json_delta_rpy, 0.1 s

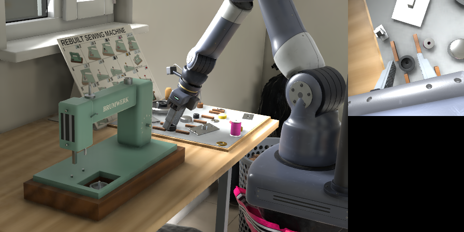R 515 -143 34, 40 0 -92, 0 -100 0, 47. Base. Camera -222 1313 558, 43 -85 -29, -89 -46 4

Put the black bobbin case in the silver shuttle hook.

{"arm": {"position": {"x": 0.4, "y": 0.3, "z": 0.2}, "rotation": {"roll": -0.4, "pitch": -0.3, "yaw": 0.0}, "grip": 0.06}}
